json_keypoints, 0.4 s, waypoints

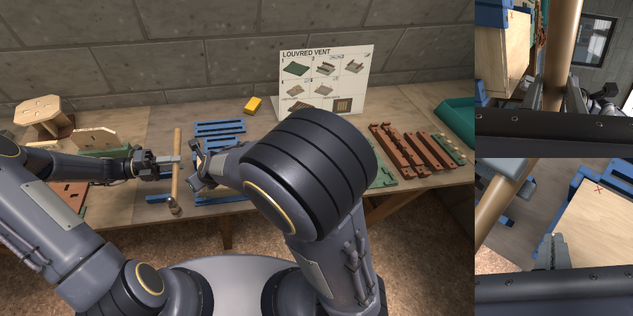R 405 124 108, 39 36 -85, 67 -74 0, 2. L 434 189 153, 13 -99 0, 4 1 100, 28. Base. Head 0 53. Camera 47 2 700, 60 0 -80, 0 -100 0
{"right": {"points": [357.8, 81.0, 210.0, 397.0, 132.2, 108.2, 412.2, 115.6, 108.2]}, "left": {"points": [417.8, 308.1, 153.1, 434.6, 189.3, 177.0, 432.9, 189.0, 129.2]}, "base": [0.0, 0.0, 0.000], "head": [-0.001, 0.930]}

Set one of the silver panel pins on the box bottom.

{"right": {"points": [358.3, 78.5, 205.2, 396.0, 131.1, 103.4, 412.7, 113.1, 103.3]}, "left": {"points": [417.3, 307.9, 153.6, 434.4, 189.2, 164.5, 433.4, 188.9, 144.1]}, "base": [0.4, 0.3, 0.000]}
